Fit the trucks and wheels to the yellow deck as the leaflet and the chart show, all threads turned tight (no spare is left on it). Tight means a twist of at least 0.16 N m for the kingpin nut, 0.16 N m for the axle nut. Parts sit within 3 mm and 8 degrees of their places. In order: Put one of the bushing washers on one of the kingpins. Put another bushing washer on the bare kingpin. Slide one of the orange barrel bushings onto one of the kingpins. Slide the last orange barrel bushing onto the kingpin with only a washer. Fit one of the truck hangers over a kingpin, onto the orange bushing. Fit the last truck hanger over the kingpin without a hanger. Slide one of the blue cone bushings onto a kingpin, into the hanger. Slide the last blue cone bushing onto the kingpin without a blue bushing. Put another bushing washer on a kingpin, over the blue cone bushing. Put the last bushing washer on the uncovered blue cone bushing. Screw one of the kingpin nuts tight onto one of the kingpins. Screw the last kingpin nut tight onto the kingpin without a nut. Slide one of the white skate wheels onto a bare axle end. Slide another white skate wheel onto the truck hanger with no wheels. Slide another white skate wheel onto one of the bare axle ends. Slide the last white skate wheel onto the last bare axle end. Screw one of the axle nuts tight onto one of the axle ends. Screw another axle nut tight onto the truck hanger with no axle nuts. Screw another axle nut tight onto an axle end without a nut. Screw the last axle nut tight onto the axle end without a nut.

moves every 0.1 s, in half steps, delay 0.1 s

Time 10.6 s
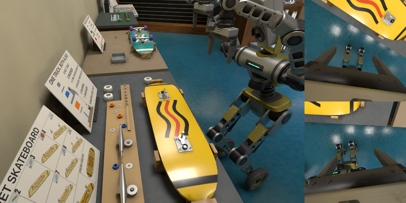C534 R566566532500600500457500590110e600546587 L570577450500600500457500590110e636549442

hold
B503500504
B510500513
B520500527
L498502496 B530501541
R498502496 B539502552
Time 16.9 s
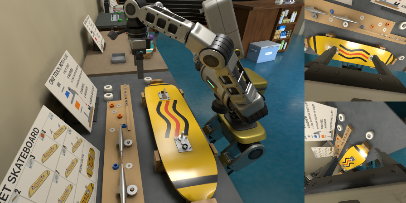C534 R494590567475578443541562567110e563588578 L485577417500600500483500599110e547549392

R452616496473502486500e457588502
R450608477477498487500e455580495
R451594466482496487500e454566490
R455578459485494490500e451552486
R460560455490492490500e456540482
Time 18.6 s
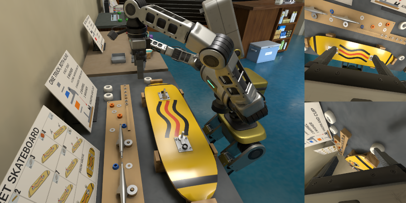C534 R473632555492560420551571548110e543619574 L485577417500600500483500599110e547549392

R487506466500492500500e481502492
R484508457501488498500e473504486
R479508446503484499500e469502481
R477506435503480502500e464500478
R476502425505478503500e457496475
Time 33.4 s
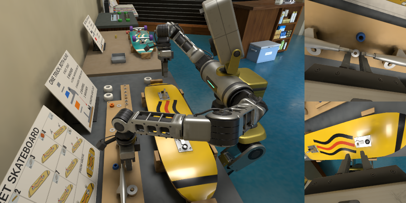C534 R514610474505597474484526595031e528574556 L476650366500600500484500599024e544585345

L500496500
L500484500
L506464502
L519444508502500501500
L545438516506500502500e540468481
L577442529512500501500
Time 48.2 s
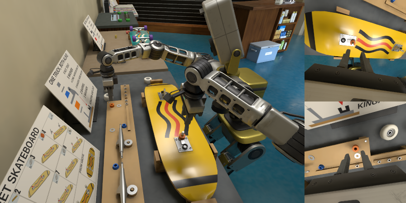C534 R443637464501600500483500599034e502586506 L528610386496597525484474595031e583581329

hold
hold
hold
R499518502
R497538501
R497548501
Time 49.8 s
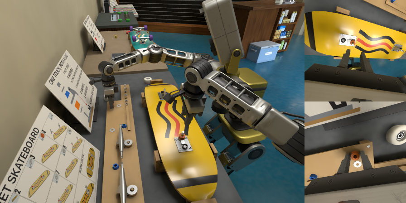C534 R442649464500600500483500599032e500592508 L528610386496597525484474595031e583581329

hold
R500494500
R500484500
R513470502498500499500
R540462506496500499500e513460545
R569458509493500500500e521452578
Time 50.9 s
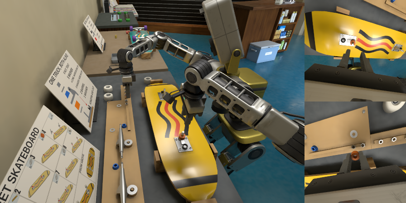C534 R468635468500600491483509598024e509580533 L528610386496597526484474595031e583581329

R622462517487500494500e550486571
R622462517489500495500e549492566
R616466515488500496500e548496557
R606472512488500496500
R584482509491500496500
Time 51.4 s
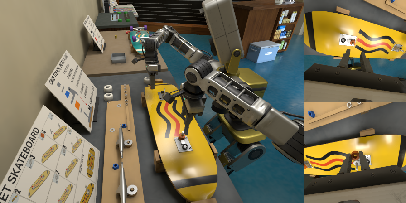C534 R500625472502598479484521596024e522577552 L528610386496597526484474595031e583581329

R557490505495500497500
R532498503
R514500500
hold
hold
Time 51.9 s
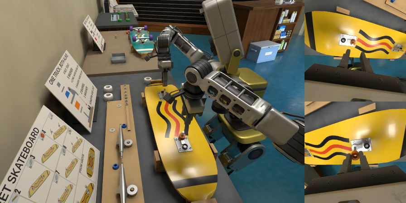C534 R514623473504597475485526595024e527578557 L528610386496597526484474595031e583581329

hold
hold
R499506497
R498514496
R501516496
R501514496
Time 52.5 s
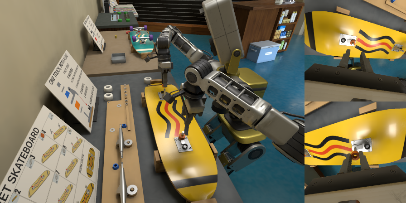C534 R514625473504597475484525595024e526578557 L528610386496597525484474595031e583581329

R501512496
R499514497
R501518496
R503526492
R503532492
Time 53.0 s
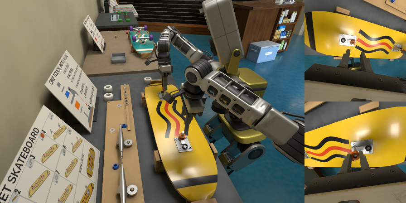C534 R514629472504597475484525596024e525579556 L528610386496597525484474595031e583581329

R504534491498500499500e493504495
R503528492
R502520494
hold
hold
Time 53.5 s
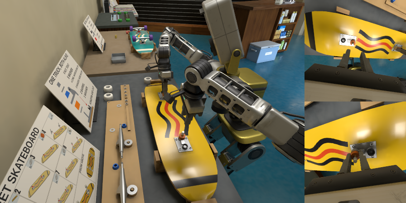C534 R514635470504597475485526595024e523580555 L528610386496597525484474595031e583581329

hold
R501500498500500500510 L500500500500500500505
R501500498500500500507
hold
hold
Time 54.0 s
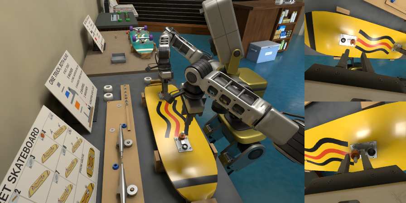C534 R514636470504597475485526595031e523580555 L528610386496597525484474595036e583581329

R499496502 L491504492499494497500
R499490504 L474510477497480493500
R498482506 L456516462495464489500e489490505
R498472506 L440522449494452488500e483486507
R499464509 L431526438492444487500e473486511
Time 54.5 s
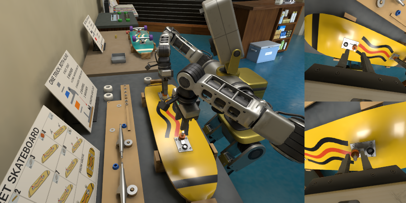C534 R514633471504597475485526595031e524580556 L522613381497597523466478591036e581580329

R499456512 L423530432492438487500e466488513
R498442513 L420530430491434489500e460486516
R496426509 L420528430489434488500e455486520
R499424504 L421528431490434490500e450486524
R501436503 L420530430488434492500e442498523
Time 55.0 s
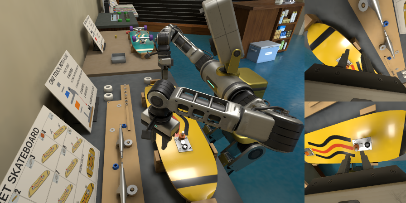C534 R514618473504597474485526595031e527577557 L501620363499599513419491558036e572576333

R501458503 L420530430489434495500e438508523
R499482502 L420530430489432495500
L423528435491438496500
L434528444490446498500
L449528458491458499500e450526524
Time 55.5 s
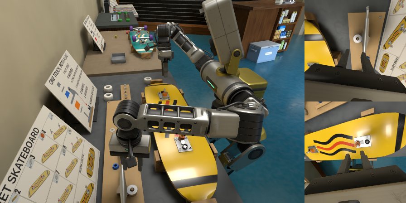C534 R514610474504597475485526595031e528574556 L481628345500600504400500504036e555577341

L464522471494470501500
L478516482497482501500
hold
L498502499
hold
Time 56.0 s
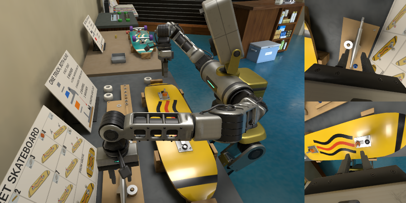C534 R514610474504597475485526595031e528574556 L474632339501600500401501484036e546582345

hold
hold
L500514500
L500530500
L500538500
L500536500
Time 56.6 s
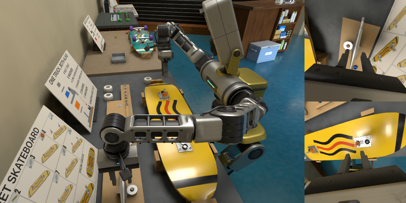C534 R514610474504597475485526595031e528574556 L474635339500600500401500484036e546583344

L500530500
L500522500
L500512500
hold
hold
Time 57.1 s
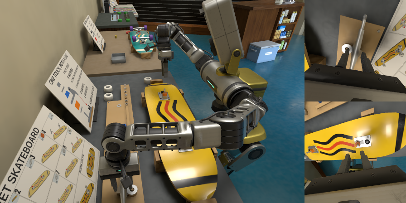C534 R514610474504597475485526595031e528574556 L474642339500600500401500484036e546586343

hold
L500500500500500500464
hold
hold
hold
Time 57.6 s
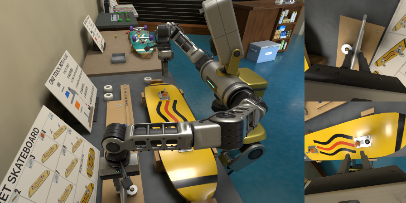C534 R514610474504597475485526595031e528574556 L474642339500600500401500484020e546586343

L500494500
L500484500
L500468500
L500454500
L510448510502490501500
L530454523504474501500
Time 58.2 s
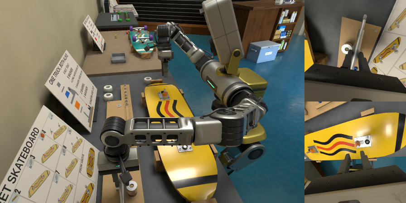C534 R514610474504597475485526595031e528574556 L475635339500600500401500483020e546584344

L554464538507456500500
L576472552511440498500e574474464
L588476563514430497500e583484460
L594476568515424496500e580506458
L594478568515424493500
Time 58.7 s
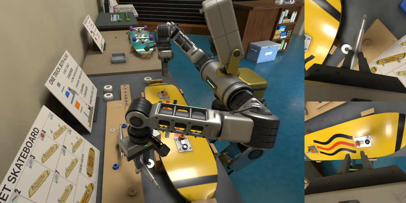C534 R514610474504597474485526595031e528574556 L492627351498600508421504439020e562578337

L594478568514424490500
L594478568515424489500
L594476568515424489500
L589480564516428487500
L580486560515436486500
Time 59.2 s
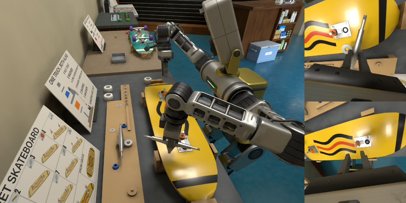C534 R514610474504597474485526595031e528574556 L517621369496598519479518404020e581582329

L564492549512448489500
L544498535508464491500
L524502522506480495500
L509500508502492497500
hold
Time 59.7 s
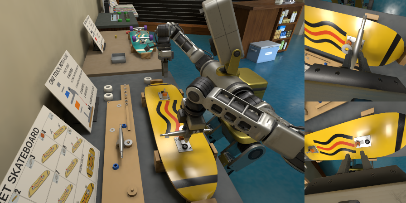C534 R514610474504597475485526595031e528574556 L529620379496597526515526405020e589587326

L500498500
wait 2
L502502501
L501506503
L502510504
L501510503
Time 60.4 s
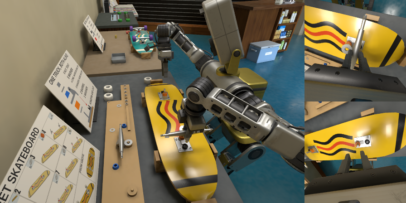C534 R514610474504597475485526595031e528574556 L529621379496597525516526405020e589587326

L501510503
L499510504
L499510504
L499510502
L499510502
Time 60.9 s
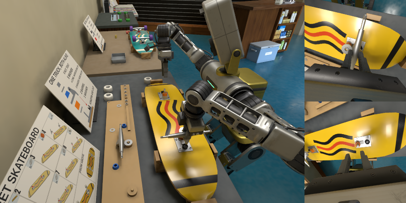C534 R514610474504597475485526595031e528574556 L530624380496597525516526405020e589588326

L501510503
L499510504
L499510504
L501510503
L501508503
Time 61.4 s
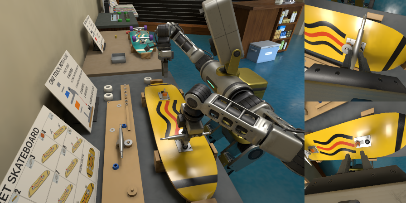C534 R514610474504597475485526595031e528574556 L529627381496597525515526405020e589589326

L499510502
L501510503
L501508503
hold
hold
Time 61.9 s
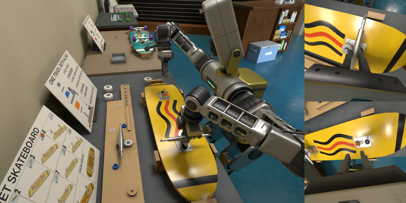C534 R514610474504597475485526595031e528574556 L529630382496597525515526405020e588590325

L500500500500500500500
hold
hold
L500500500500500500513
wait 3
L499496504
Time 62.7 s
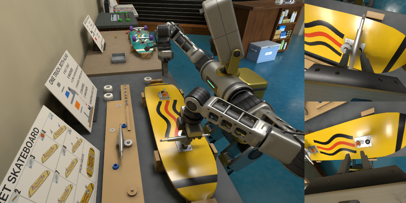C534 R514610474504597475485526595031e528574556 L529630381496597525516525404032e589590325

L501488503
L500478500
L501464496
L501456491
L501442491
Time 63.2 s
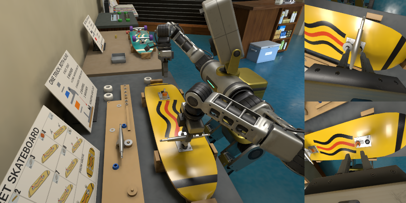C534 R514610474504597474485526595031e528574556 L529626381496597525515525405033e589589326

L501444496
L501470498
hold
hold
L500500500
B500500497
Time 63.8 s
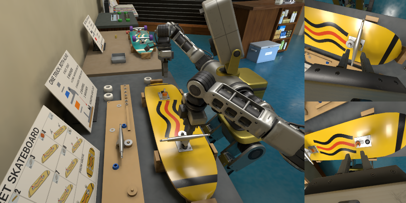C534 R514610474504597475485526595031e528574556 L530616379496597525515526405033e588586326

B500500485
B500500467
L499500502 B500500450
R501500503 B500500439
L499500502 B500500434
